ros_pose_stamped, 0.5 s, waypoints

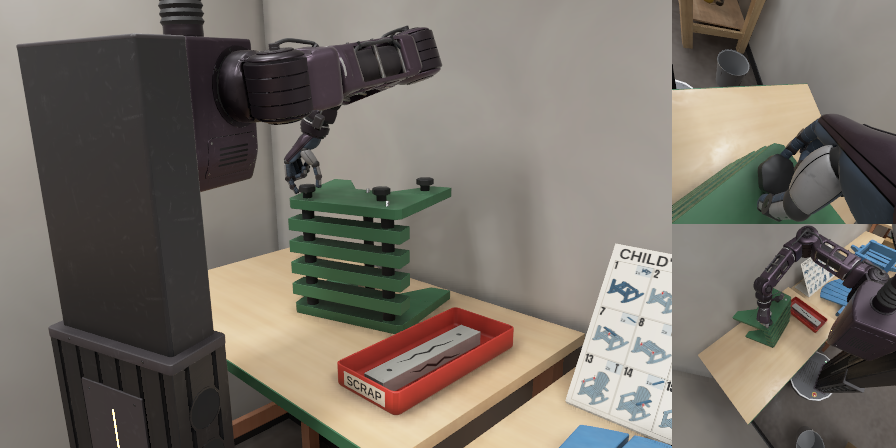R 425 38 1043, 7 -25 -97, -27 93 -26, 26, tips 13 12 105, 12 66 106, 5 36 62, -8 34 55, -18 32 50. Base. Camera -625 -671 1290, 83 50 -26, 51 -86 -4
pose: {position: {x: 0.4250, y: 0.0380, z: 1.0433}, orientation: {x: -0.139, y: 0.982, z: -0.129, w: 0.019}}
gripper: {position: 0.0264}
thumb: {thumb_x: 0.0128, thumb_y: 0.0122, thumb_z: 0.1046}
index: {index_x: 0.0122, index_y: 0.0663, index_z: 0.1056}
middle: {middle_x: 0.0053, middle_y: 0.0361, middle_z: 0.0619}
ring: {ring_x: -0.0082, ring_y: 0.0339, ring_z: 0.0553}
little: {little_x: -0.0181, little_y: 0.0325, little_z: 0.0498}
base: {forward: 0.0000, left: 0.0000, turn_left: 0.000}

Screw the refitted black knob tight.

pose: {position: {x: 0.4239, y: 0.0369, z: 1.0431}, orientation: {x: -0.675, y: 0.726, z: -0.095, w: 0.091}}
gripper: {position: 0.0273}
thumb: {thumb_x: 0.0134, thumb_y: 0.0122, thumb_z: 0.1046}
index: {index_x: 0.0122, index_y: 0.0665, index_z: 0.1056}
middle: {middle_x: 0.0053, middle_y: 0.0361, middle_z: 0.0620}
ring: {ring_x: -0.0082, ring_y: 0.0339, ring_z: 0.0556}
little: {little_x: -0.0173, little_y: 0.0326, little_z: 0.0493}
base: {forward: 0.0003, left: -0.0004, turn_left: 0.000}
